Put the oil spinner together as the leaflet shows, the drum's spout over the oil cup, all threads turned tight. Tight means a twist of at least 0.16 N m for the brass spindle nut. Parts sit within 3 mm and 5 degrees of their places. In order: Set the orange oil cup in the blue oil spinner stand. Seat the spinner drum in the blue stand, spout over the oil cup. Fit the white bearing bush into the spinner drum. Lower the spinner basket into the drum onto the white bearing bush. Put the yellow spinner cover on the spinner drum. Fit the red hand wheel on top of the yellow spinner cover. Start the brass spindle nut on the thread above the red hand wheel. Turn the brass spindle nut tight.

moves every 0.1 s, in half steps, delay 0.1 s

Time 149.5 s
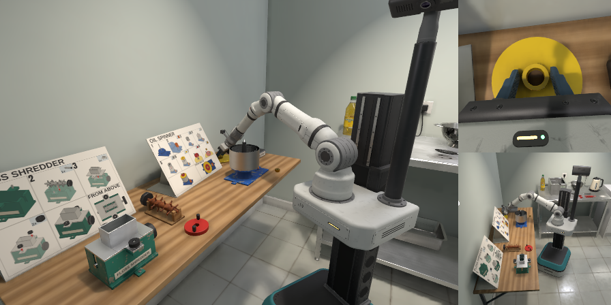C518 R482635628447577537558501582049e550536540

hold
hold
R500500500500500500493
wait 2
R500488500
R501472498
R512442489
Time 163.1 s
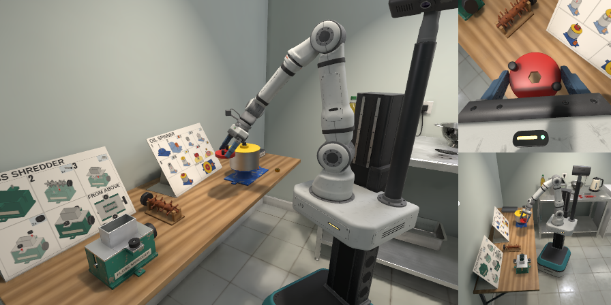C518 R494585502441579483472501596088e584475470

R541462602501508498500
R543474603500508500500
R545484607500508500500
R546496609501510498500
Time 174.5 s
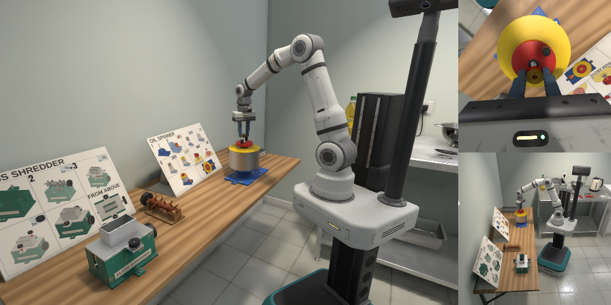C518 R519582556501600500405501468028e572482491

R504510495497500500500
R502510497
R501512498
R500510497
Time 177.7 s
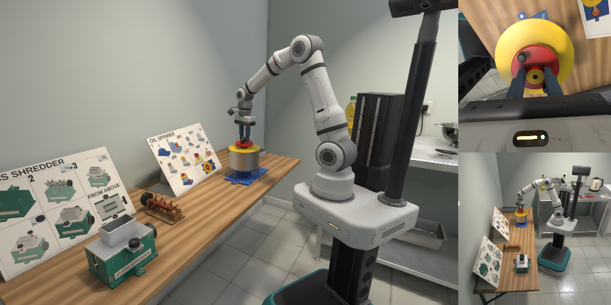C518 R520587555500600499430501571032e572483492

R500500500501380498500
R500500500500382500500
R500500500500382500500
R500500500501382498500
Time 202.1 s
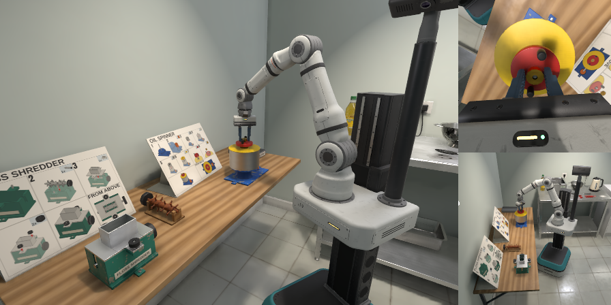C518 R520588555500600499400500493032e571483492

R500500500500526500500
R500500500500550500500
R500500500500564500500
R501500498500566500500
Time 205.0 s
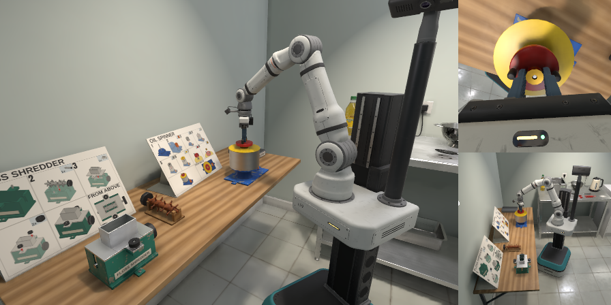C518 R520588555501600499511501599029e571483492

R500500497500454500510
R500500497500408500504
R500500497500384500500
R500498500501382498500
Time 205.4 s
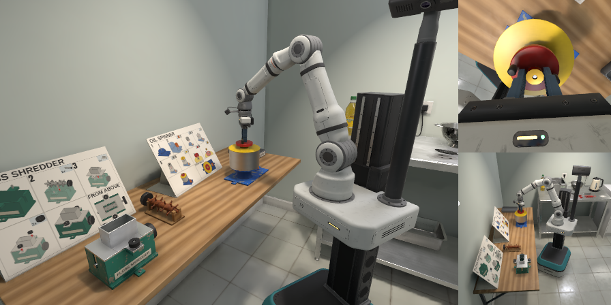C518 R520588555500600499482501598035e571483492

R500498503501382498500
R500498500501382498500
R500500500500384497500
R500500500500392497500
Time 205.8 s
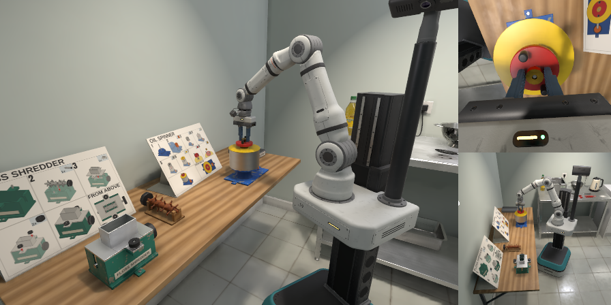C518 R520588555500600499415501553033e571483492

R500500500500430500500
R500500500500470500500
hold
hold
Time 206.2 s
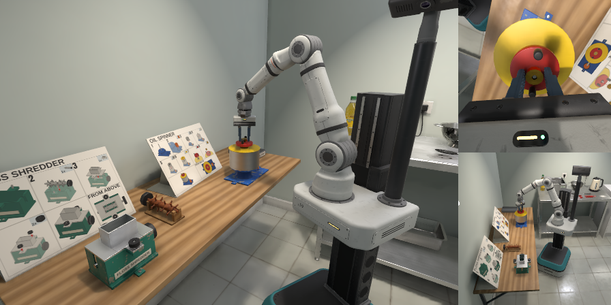C518 R520588555501600499400501504033e571483492

R500500500500524500492
R500500500500546500500
R500500500499558502500
R500500500499556502500
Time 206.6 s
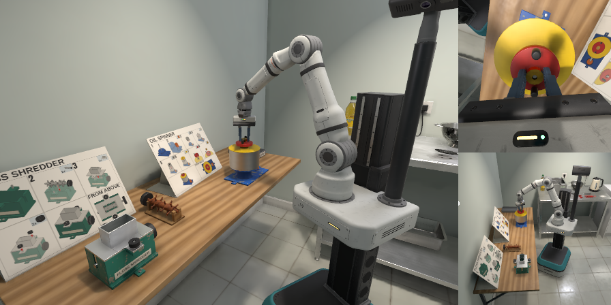C518 R520588555501600499402501519029e571483492

R500500500500482500500
R500500500501458498493
R500500500501474498504
hold
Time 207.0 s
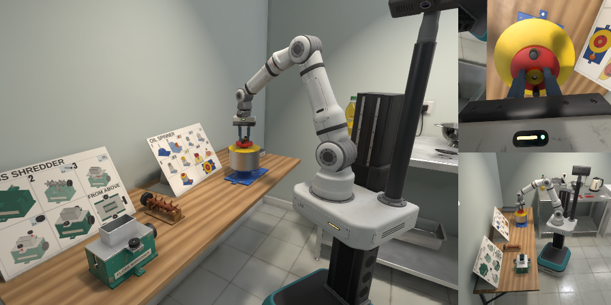C518 R520588555501600499402501521029e571483492

R500500500500500500504
R500500500500510500500
R500500500500534500500
R500500500500554500500
R500500500500564500500
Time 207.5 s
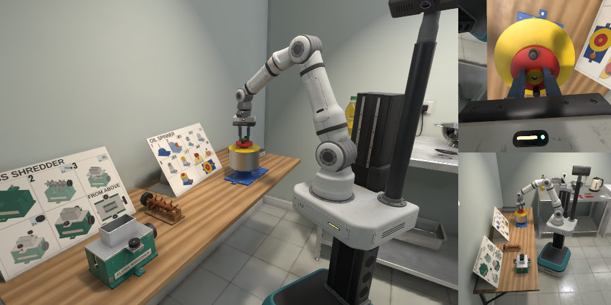C518 R520588555501600499404502529029e571483492

R500500500500564503500
R500500500500564503500
R500500500500552500500
R500500500500530500500
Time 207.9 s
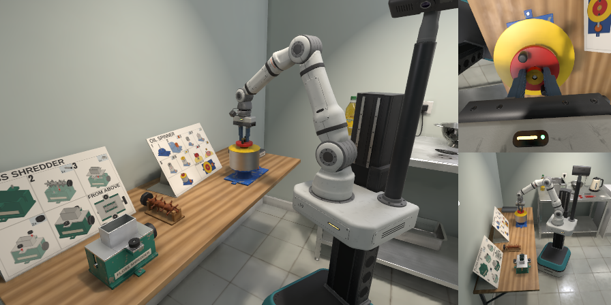C518 R520588555501600499426501567029e571483492

hold
hold
R500500500500502500510
R500500500500502500504
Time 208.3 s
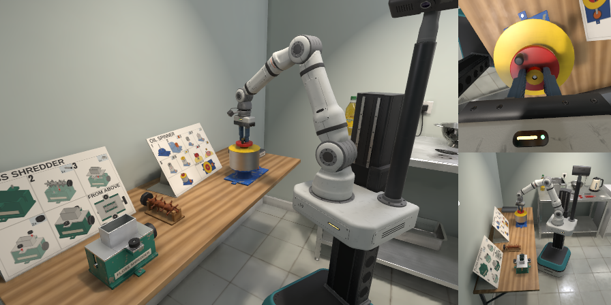C518 R520588555501600499435501576029e571483492

hold
hold
R500498500
R500486500
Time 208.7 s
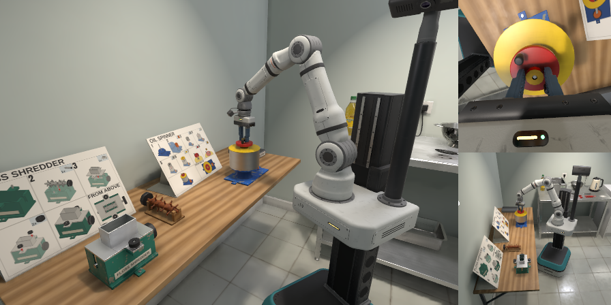C518 R520588555501600499436501576033e571483492

R501472498502500501507
R505446494505500504500
R509424489509500507526
R516420480519500515500
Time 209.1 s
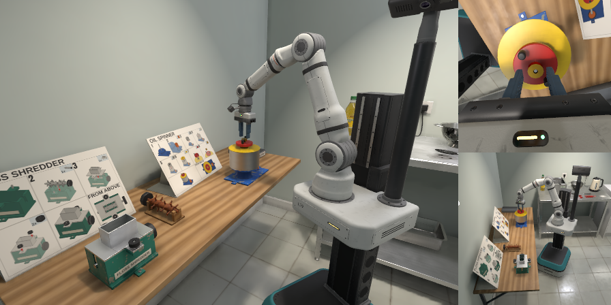C518 R520581554499600501436499577044e573481489

R524430470527500521528
R530438465531500525500
R530440465531500525527
R527444466528500525500
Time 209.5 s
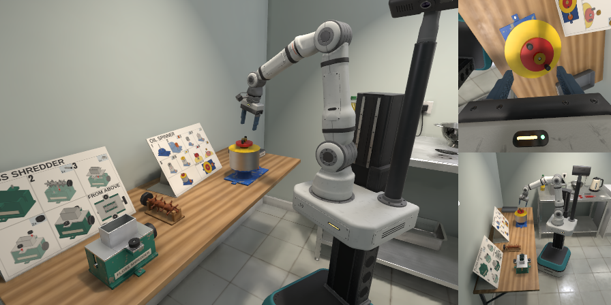C518 R525566548485597520438475574080e588475472

R525448469527500524515
R520458475522500517500
R512472484516500512500
R505488494
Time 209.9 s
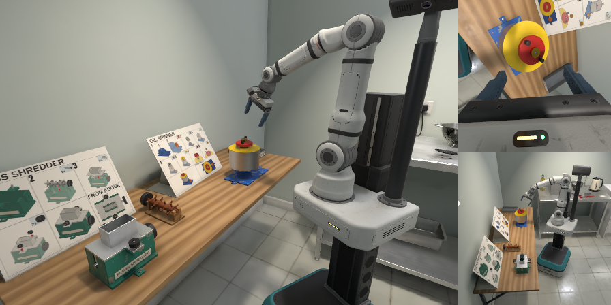C518 R530557542471589536443453568100e603474454

R501496498
hold
R500500500
hold
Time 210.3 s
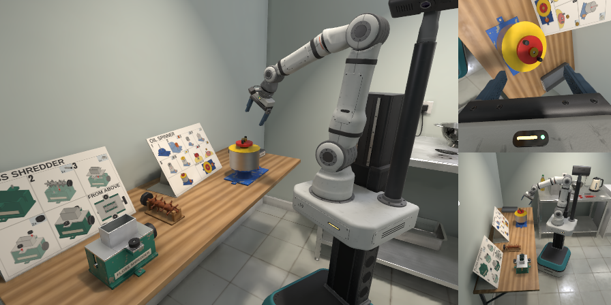C518 R530556542469587538444451567100e605475451

hold
hold
hold
hold
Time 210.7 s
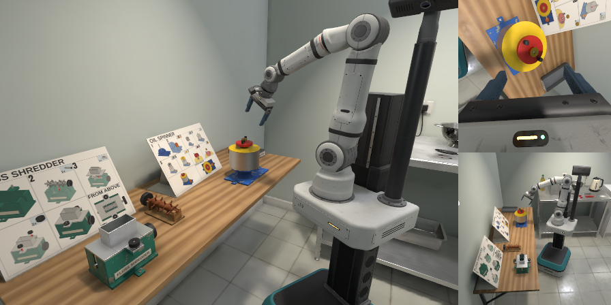C518 R530556542469587538444451567100e605475452

hold
hold
hold
hold
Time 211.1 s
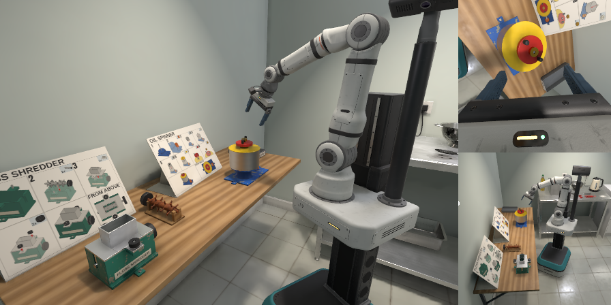C518 R530556542470587538444451567100e605475452

done
